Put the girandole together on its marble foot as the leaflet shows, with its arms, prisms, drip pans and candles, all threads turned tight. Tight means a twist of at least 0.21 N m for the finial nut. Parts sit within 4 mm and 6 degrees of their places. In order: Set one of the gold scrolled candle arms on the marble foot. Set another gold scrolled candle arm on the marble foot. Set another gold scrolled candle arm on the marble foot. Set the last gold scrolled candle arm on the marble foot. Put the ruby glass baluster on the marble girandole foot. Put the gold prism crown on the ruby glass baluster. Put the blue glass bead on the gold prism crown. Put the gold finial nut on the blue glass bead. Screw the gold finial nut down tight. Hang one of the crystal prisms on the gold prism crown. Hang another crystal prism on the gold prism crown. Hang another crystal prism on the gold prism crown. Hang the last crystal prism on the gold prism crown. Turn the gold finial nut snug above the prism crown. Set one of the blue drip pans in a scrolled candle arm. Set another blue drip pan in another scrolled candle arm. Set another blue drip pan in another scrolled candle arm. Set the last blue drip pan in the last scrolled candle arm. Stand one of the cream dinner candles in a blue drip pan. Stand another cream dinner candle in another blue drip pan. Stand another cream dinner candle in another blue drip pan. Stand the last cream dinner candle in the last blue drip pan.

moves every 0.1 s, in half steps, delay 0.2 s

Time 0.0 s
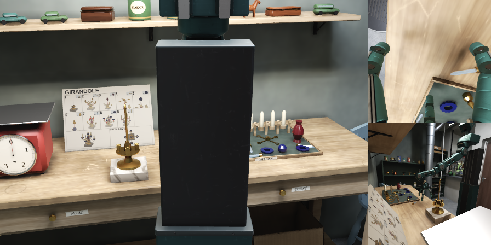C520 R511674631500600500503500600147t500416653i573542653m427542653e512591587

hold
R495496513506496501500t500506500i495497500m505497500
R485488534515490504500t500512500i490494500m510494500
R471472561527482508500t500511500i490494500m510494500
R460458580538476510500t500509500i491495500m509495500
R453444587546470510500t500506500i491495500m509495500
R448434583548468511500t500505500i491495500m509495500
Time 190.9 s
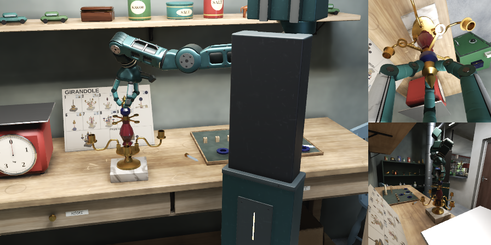C520 R443614623479598494437482425021t500480651i516509651m485509651e507565596

R502498499497448499500t500499500i501500500m499500500
R500498500497408499500t500499500i501501500m499501500
R498500501498384501500t500499500i502501500
R497500502499378503500t500498500i502501500m499501500
R494500502501380502500i502501500m499501499
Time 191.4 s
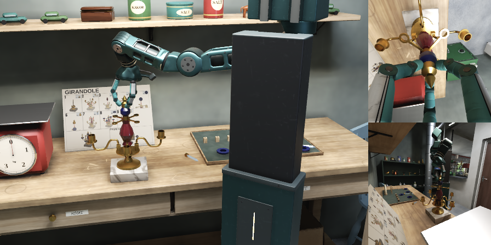C520 R443614623484598485466481408025t500477652i518510652m483510652e508570597

R496500501500380500500t500499499
R496500501500380500500i502501500m497502500
R498498501501388502500t500502501i499499501m500500502
R498498501499430503500i497498501m502499501
Rt500503501
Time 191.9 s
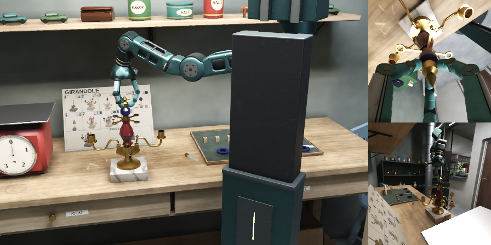C520 R442614623508597479574480435031t500475651i520512652m480511651e510572602

R501500502500496500500i499499500m501500500
R500500500500506500500t500510496i487492493m512493494
R502500499500548500500t500518491i476486485m523487486
R503500501500592500500t500515492i479488487m519489488
R504498499500616500500t500512494i482490490m516491491
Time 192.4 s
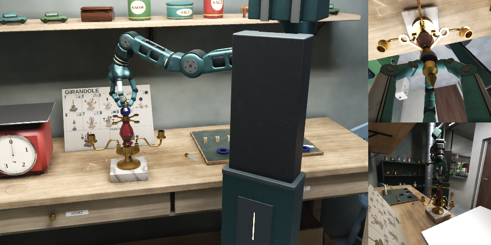C520 R442614623511597480583480448022t500480652i518510652m484509652e510573602

R506498498502622499500t500512494i481489489m517490490
R505498497502622499500t500515493i479488488m519489489
R505498497500620500500t500516492i479487486m520489487
R504498495500620500500i479488487
R506498494500612500500m520489488
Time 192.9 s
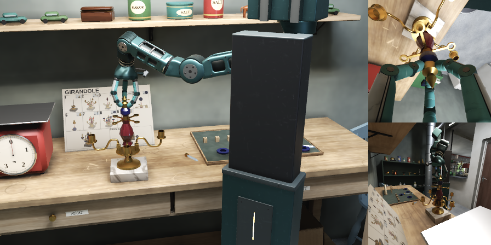C520 R442614623488597481496481402021t500480651i517510652m485509651e509573598

R504498495502572499500
hold
R502496496499504498500
hold
hold
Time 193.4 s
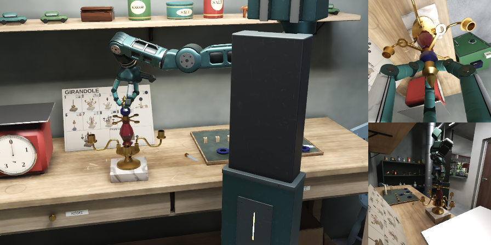C520 R443614624479598494437482424021t500481651i517510651m485509651e506564596

R503498498500500500500
hold
hold
hold
R502498496498496501500t500513493i482489489m518490489
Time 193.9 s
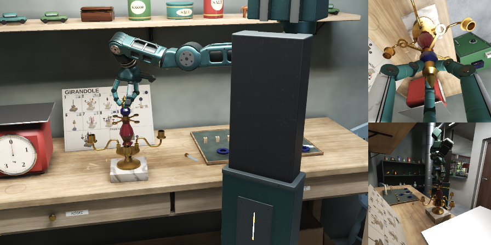C520 R443614624480598494436482425021t500481651i517510651m485509651e506564596

R502498496498486501500t500506497i492495496m508495496
R501498497497448502500t500499500i501500500m499500500
R501498497497406499500
R500498500498384501500t500499500i502501500m499501500
R497500502498380501500t500499500i502501500m499501500
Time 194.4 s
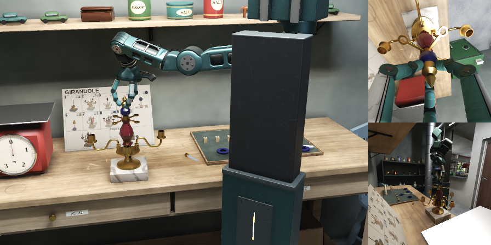C520 R443614623482597488457481412024t500478652i517510652m483510652e507568596

R494500502500380500500t500499499i503502500m498501499
R496500501501378502500
R497500499501378502500m499501500
R498500501500388500500t500500502i499499501m500500502
R498498501498432501500t500502502i497498501m501499502
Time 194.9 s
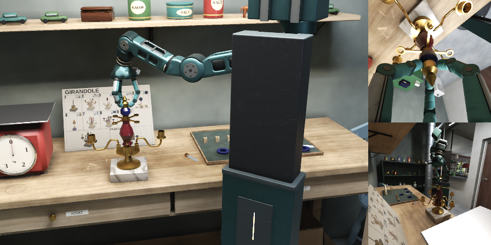C520 R442614623506597478567480429030t500476651i521512652m481511651e510574601

R499500503499476503500t500503501m503498501
Rt500501499i499499499m501499499
R500500500500506500500t500505497i493496496m507496496
R503500501500546500500t500510496i486492493m513493493
R504498499500592500500t500515493i479488488m520489488
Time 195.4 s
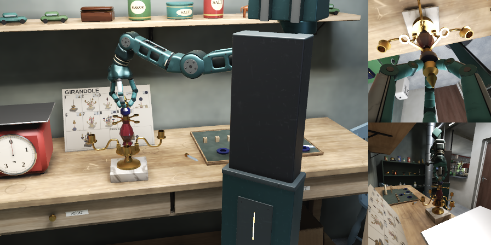C520 R442614623511597481585481452026t500478652i519511653m483510652e510572603

R504498499500616500500t500514493
R506498498500622500500t500516492i478487487m520488487
R505498497500620500500t500517492i476486485m522487486
R506498494500620500500t500518490i474485483m524486483
R506498494499620498500i475486483m524486484
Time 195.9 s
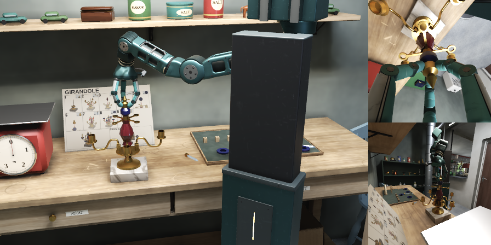C520 R442614624492597479517480403020t500481651i517510651m485509651e510576599

R504498492499612498500t500518491i476486484m523487485
R503496493501572497500t500517491
R504496495
R504496495500504500500
hold
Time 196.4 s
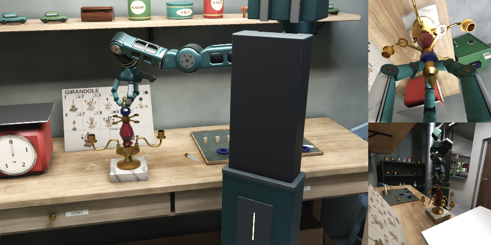C520 R443614624479598493437482424020t500481651i517510651m485509651e507564596

hold
R501496494498496501500t500513494i481489489m518490489
R501496494498486501500t500505498i493496497m507496497
R499498496497448499500t500499500i501500500m499500500
R501498497497408499500
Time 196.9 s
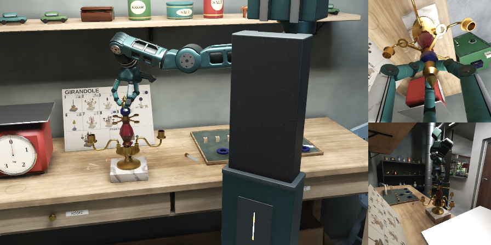C520 R443614624479598493438481424021t500481651i517510651m485509651e507565596

R499498498498384501500t500499500i501501500m499501500
R497500499500378500500t500499499i502501499m499501499
R496500501500378500500t500499499i502501500
R494500499498380501500
R496500501499378503500
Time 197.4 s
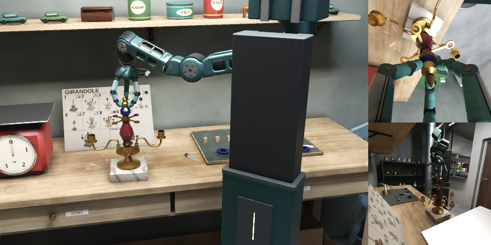C520 R443614623494598479519480404027t500477651i519511651m482510651e509574598

R497498502501388502500t500496502i500500501m500500502
R498498501501430502500i501501501m501499502
Rm502499501
Rt500511496i487492494m512493494
R501500502500508500500t500503500i498499500m501499500
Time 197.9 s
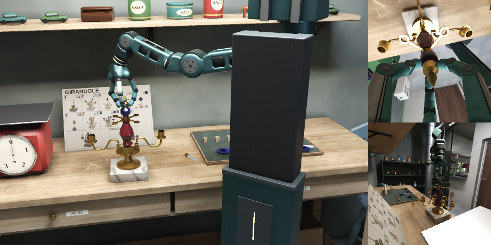C520 R442614623512597481586480452031t500473653i521512652m482510653e510571603

R503500501500546500500t500503501i501501501
R503500501500592500500t500501500i494497498m506497498
R504502499500616500500t500514493i480489489m520489488
R504500499500620500500t500523487i470483479m529483478
R503498498502620499500t500520489i474485483m527485481
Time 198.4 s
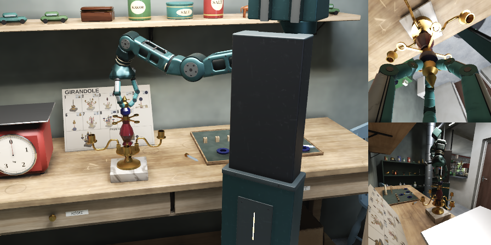C520 R443614623502597477557480420023t500478652i518511652m484509652e510574601

R503498498502622499500i476486484m525485482
R503498498500622500500
R505496497500612500500
R505496497500572500500i476486484m525485482
R503496498500528500500
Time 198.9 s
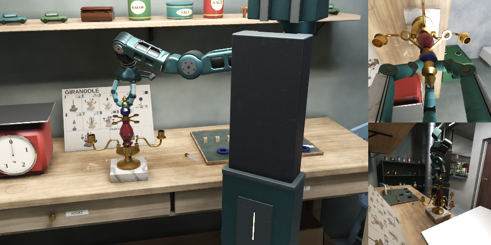C520 R442614623481597488455481413020t500479651i516509651m486508651e508571597

R504496499
hold
Rt500521489m525484481
R504498499500500500500
hold
Ri477486484m525484481
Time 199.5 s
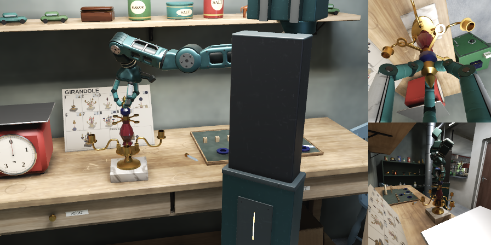C520 R442614623479598493438482424020t500479651i516509651m486508651e507565596

Ri477486484m525484481
Rt500518491i480488487m522486485
Rt500508497i491495496m510494495
R504496499498494501500t500499500i500500501m499500500
R503498501497460499500t500499500i501500500
R501498502497416499500t500499499i501501499m499500499
R499498503498388501500t500498499i502501499m499500499
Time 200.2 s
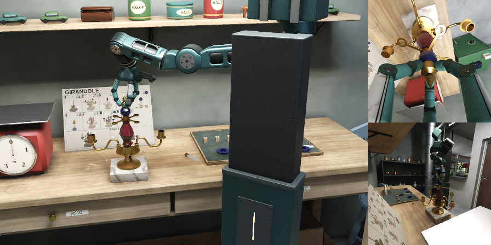C520 R443614623481598491446481418024t500477651i517510652m484510652e507567596

R497500502498380501500
R497500502500380500500t500499500
R497500502500380500500t500501500
R496500501498380501500i501501500m499500500
R496500501499382503500t500498502i502501502m499500501
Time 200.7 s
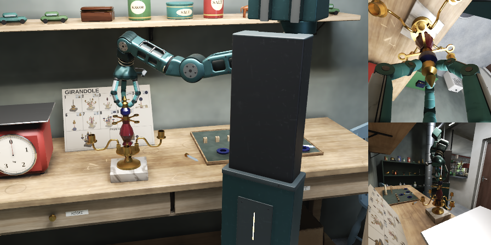C520 R443614623500597478545480413027t500475651i519511651m483510651e510575600

R498500501501420502500t500501502i499499502m501499501
hold
Rt500505500i496498500
Rt500502499i496498498m503498499
R501500502498538501500t500511495i484491491m515491492
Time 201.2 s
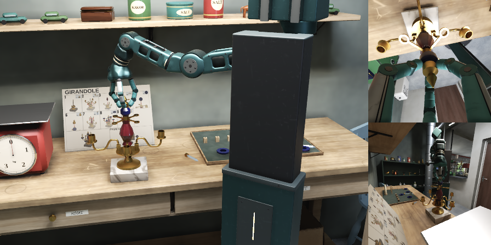C520 R442614623512597481585480452026t500478652i519511653m483510653e510572603

R503500501500586500500t500515493i479488488m520488488
R503498501500614500500
R503498501501622502500t500516492i481489489m520488487
R504498499502622499500t500517491i479488487m522487485
R505498497502622499500i478487487
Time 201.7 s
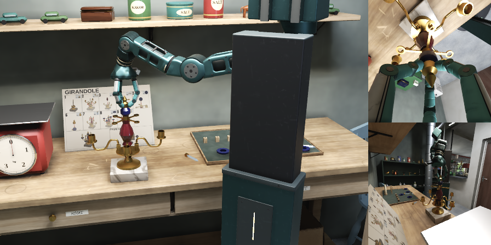C520 R442614623498597477543480412021t500480651i517510651m485508652e510575601

R506498494500622500500t500516492
R501498494500620500500i477487486m525485483
R502498499501584497500t500519491i479488487
hold
R506500501498510501500i480488488m523486483
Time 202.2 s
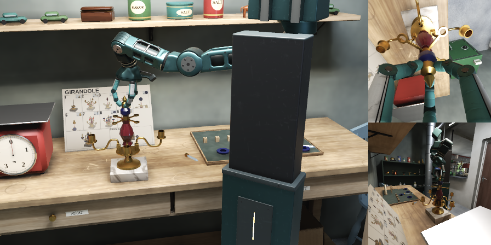C520 R442614623480597491444481420020t500478652i514508651m486508652e507568596

R506500501498504501500
Ri480488488m523485484
Rt500519491m523485484
R502498499500500500500i480488488m522485484
Ri480487488m522485484
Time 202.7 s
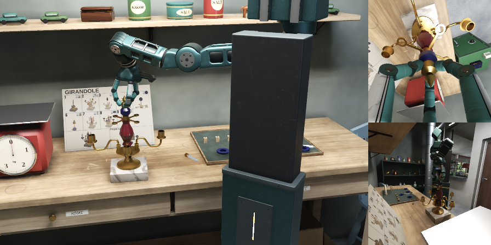C520 R442614623479598493438481424020t500479651i516509651m485508652e506564596

Ri480487488m522485484
Ri480487488m522485484
R502498499500500500500i480487488m522484484
Ri481487488m522484484
Ri481487488m522484484
Ri481487488m521484484
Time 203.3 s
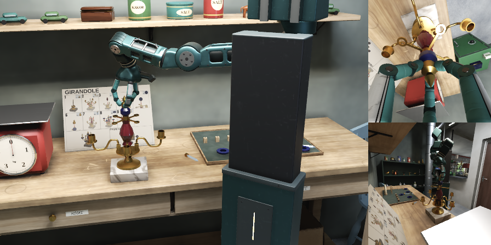C520 R442614623480598493439482423020t500479651i516509651m486508652e506563596

Ri481487488m521484484
Rt500511495i489492494m512490492
Rt500501500i499499500m501499500
Rt500499500i501500500m499500500
Rt500499500i501500500m499501500
Rt500498499i501501499m499501499
hold
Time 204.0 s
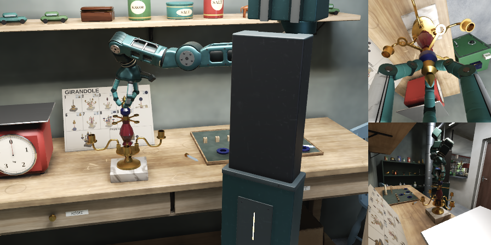C520 R442614623480598493439482423025t500477652i517510652m483510653e506563596

R500500500i501501500
hold
R501500502498482501500
R501500502498440501500t500502500
R502502503498426501500t500502501i498499501m503498500
R501500502500454500500t500507501m503498501
Rt500502501i497498501m499501501
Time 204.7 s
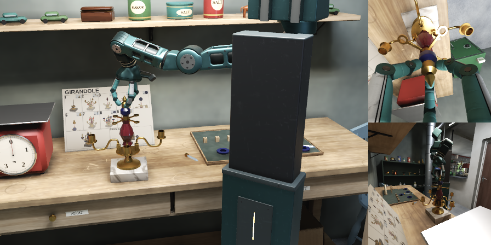C520 R442614623481598489454481413027t500476651i518511651m483510652e507568596

Rt500499500i499499499m501499499
R501500497500520500500t500508496i487493493m513492493
R501500497500562500500t500517492i478488487m523487486
R503500498500576500500t500519491i478487486m524486485
R504498499500548500500t500520490i478487486m523486485
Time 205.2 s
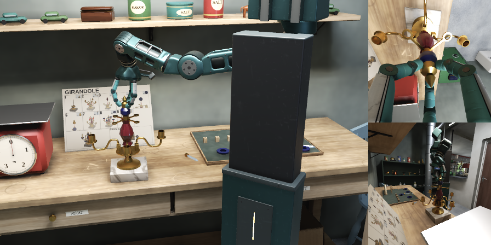C520 R443614623482598487462481409022t500478652i516509651m485509652e507569596

Rt500524488i476486484m526485482
Rt500526485i472484480m529483478
Rt500527485i471483479m530482477
Rt500515493i483490490m518489489
Rt500501500i498499500m502499500
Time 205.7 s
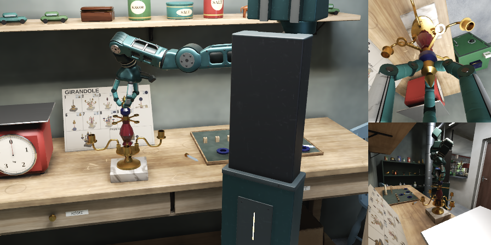C520 R442614623479598493438481424020t500479652i515509651m486508652e507565596

Rt500499500i501500500m499500500
Rt500498500i501500500m499501500
Rt500498500i501501500m499500499
Rt500497500i502501500m499500499
Rt500495500i505503500m495503499
Rt500497500i505503500m494504499
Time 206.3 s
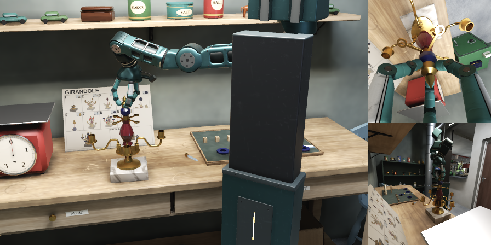C520 R443614623479597493437481424027t500476652i517510652m482511653e507565596

Rt500499500m495503500
hold
R500490500t500504500i499499500m503498500
R500466500t500506498i493496497m507496497
R496436508501494504500t500501500i500500501m501500500
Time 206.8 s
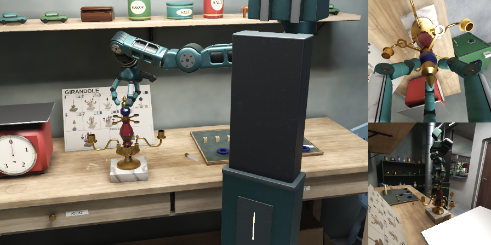C520 R443614623479597492437481424037t500472652i522513652m476514652e507565596

R486410522505482514500t500502499i498499499m503498499
R489422544508470519500t500510497i488493495m512493495
R500468568512458518500t500499500i500500501m500500501
R517526583517452510500t500505499i493496498m506496498
R533572581518450502500t500495502i507504503m493504503
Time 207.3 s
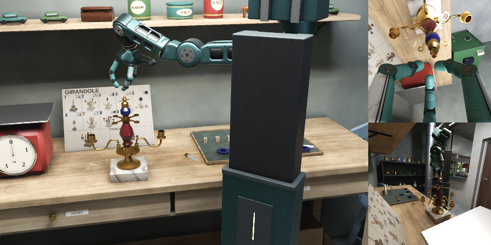C520 R441597629471595492452479415017t500482650i514508649m486508649e507561599

R549598569517454496500t500497502
R561608555516458492500
R568606543514462488500t500498501
R573604537513464487500
R579604531513464487500
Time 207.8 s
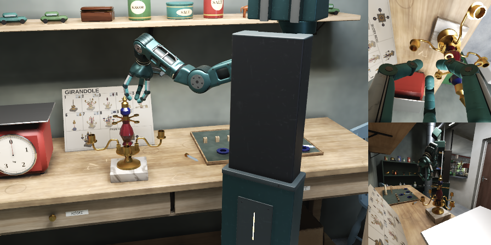C520 R452618648475597495492492401029t500477652i520511652m480512652e517587607

R581604523513464487500m500500501
R584606513510464486500
R585604505507464486500
R587602500504466485500
R585602498503466486500
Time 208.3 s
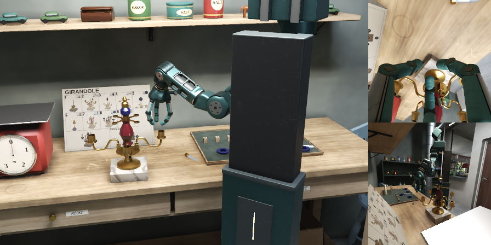C520 R476649654490600499528501404030t500476653i520512652m479512653e539615605

R579600500502470489500
R568590505502476492500
R552574513501484494500
R533554521501492497500
R518532519
